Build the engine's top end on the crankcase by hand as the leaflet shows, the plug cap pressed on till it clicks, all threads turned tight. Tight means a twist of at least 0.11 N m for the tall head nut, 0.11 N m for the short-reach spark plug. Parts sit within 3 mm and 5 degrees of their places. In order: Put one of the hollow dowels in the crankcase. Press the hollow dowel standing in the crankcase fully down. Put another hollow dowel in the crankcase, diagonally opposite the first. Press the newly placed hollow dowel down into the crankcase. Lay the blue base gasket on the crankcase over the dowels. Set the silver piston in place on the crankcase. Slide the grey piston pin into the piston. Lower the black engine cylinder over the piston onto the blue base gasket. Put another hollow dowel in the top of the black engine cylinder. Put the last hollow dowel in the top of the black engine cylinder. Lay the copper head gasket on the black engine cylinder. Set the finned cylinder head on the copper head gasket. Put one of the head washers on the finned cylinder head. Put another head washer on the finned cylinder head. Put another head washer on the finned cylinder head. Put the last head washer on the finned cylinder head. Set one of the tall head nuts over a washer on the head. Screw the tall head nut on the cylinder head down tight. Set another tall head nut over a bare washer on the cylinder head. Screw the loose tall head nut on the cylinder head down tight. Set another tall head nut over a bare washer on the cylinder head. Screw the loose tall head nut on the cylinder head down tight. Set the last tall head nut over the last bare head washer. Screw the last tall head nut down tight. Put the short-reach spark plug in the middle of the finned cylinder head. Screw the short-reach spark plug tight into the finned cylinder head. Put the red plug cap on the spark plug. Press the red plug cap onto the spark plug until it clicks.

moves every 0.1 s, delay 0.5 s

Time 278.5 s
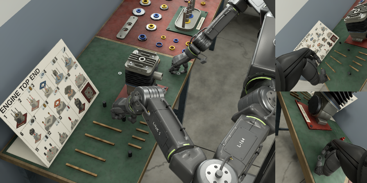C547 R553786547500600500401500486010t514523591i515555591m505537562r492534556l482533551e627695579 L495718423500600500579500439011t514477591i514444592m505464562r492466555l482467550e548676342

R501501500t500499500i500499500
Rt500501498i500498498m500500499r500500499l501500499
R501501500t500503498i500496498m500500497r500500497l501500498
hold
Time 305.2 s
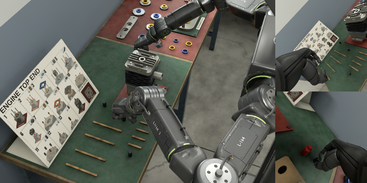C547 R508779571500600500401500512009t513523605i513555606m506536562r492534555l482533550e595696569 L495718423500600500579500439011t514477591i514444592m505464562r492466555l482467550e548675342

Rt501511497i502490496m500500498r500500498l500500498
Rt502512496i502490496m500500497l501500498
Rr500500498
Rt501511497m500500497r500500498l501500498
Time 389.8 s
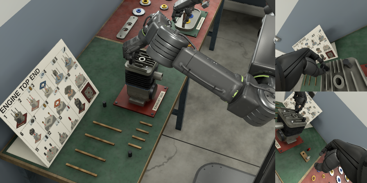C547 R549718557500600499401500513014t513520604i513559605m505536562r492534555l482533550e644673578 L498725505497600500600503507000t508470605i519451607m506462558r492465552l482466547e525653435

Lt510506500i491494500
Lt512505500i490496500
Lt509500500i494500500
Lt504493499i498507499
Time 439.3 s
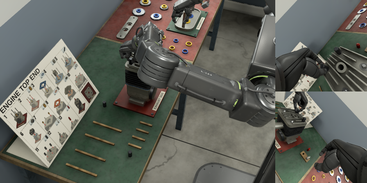C547 R549718557500600500401500513014t513520604i513558605m505537562r492534555l482533550e644674578 L497726505500600500581500442002t513472604i513451605m506463556r492466551l482467545e519657419

L501499500500525500500
L501499500500525500500t500476489r499499499l500499499
L501499500501525500500
L501499500501525500500
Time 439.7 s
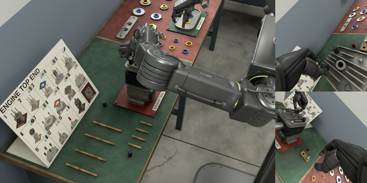C547 R549718557500600500401500513014t513520604i513558605m505537562r492534555l482533550e644673578 L497726505500600500571500430002t514472604i513451605m506462553r492466548l482466544e518657416

L502499500501525500500t498476489r500499499
L502499500500525500500
L502499500500522500500e497518500
L502499500500517499500
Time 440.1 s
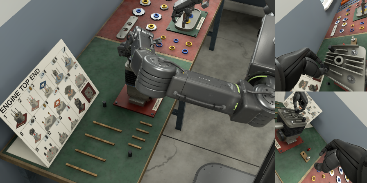C547 R549718557500600500401500513014t513520604i513558605m505537562r492534555l482533550e644673578 L497726505500600500549500413002t516471604i513451605m506462553r492465548l482465543e517660412

L502499500501513499500t495476490
L503499500500510500500
L503499500500509500500
L503499500500509500500
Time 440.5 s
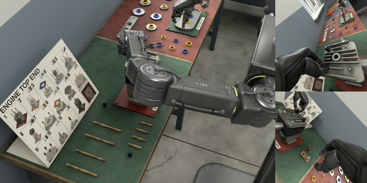C547 R549718557500600500401500513014t513520604i513558605m505537562r492534555l482533550e644673578 L497726505500600500523500403002t517471604i513451605m506462553r491464547l482465543e515666410

L503499500500509500500
L503499499500509500500t493476489
L503499499500508500500
L503499499500508500500
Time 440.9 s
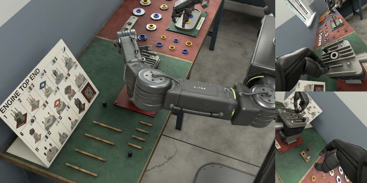C547 R549718557500600500401500513014t513520604i513558605m505537562r492534555l482533550e644674578 L497726505500600501506501400002t517471604i513451605m506462553r491464547l482465543e515670410

L503499500500508500500
L503499500500509499500
L503499500500509499500
L501499499500500500500t492476489i505524488
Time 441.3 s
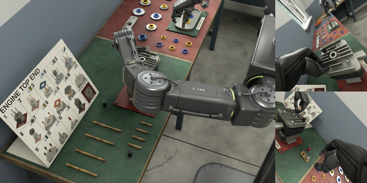C547 R549718557500600500401500513014t513520604i513558605m505537562r492534555l482533550e644674578 L497726505500600501497501400002t517471605i513451605m506462553r491464547l482465543e515673411

hold
hold
Lt491476489
hold
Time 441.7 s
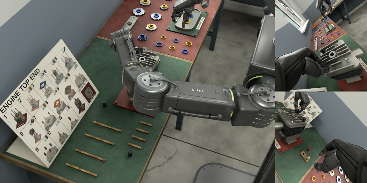C547 R549718557500600500401500513014t513520604i513558605m505537562r492534555l482533550e644674578 L497726505500600501488501401002t517471604i513450605m506462553r491464547l482465543e514675411

Lt492477490i504523489
Lt494489496i502512496
Lt500501500i499500500
Li500499500
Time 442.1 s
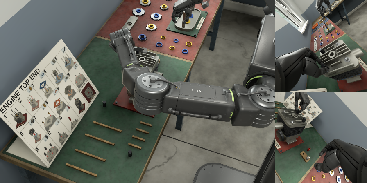C547 R549718557500600500401500513014t513520604i513558605m505537562r492534555l482533550e644674578 L497726505500600501488501401002t517471604i513450605m506462553r491464547l482465543e514675411

Lt500501500i500499500
Lt499501500i500498500
Lt499503500i500497500
Lt497507499i500493499m500500503r500500501l500501501
Lt496506500i500495500m500501506r500502505l501502504
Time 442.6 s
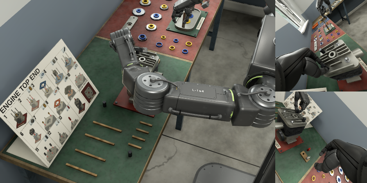C547 R549718557500600500401500513014t513520604i513558605m505537562r492534555l482533550e644674578 L497726505500600501488501401003t517472605i513450606m506462553r491464547l482465543e514675411

Lr500501504l500501503
Lt498501500m499500505r500501506l500501505
Lm499500504
Lt499499500m500500502r500501504l501501503
Lm500500502
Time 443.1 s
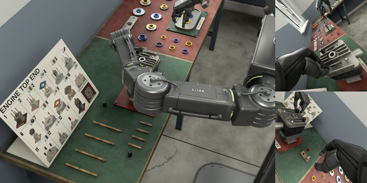C547 R549718557500600500401500513014t513520604i513558605m505537562r492534555l482533550e644674578 L497726505500600501488501401010t517476605i513445605m506462553r491464547l482465543e514675411

hold
hold
L500489498t500502500i500499500
L496481497500498500500
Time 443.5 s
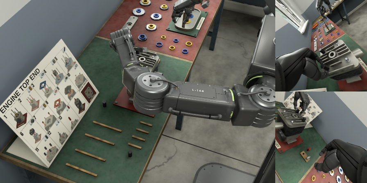C547 R549718557500600500401500513014t513520604i513558605m505537562r492534555l482533550e644674578 L497726505500600501488501401015t513480605i513442606m505463560r492466553l482467548e514675411

L484483492500492500500
L471492487500486500500
L462504484500481500500e500498494
L460514483500478500500e500499495
L465526485500477501500
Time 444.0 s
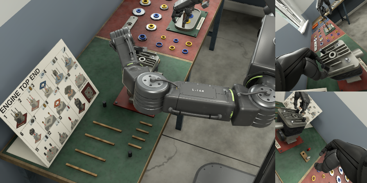C547 R549718557500600500401500513014t513520604i513558605m505537562r492534555l482533550e644674578 L497725505500600501488501401015t513480605i513441606m505463562r492466555l482467550e514675411

L472536487500477501500
L479545490500477501500
L482550491500477500500
L483551492500476500500
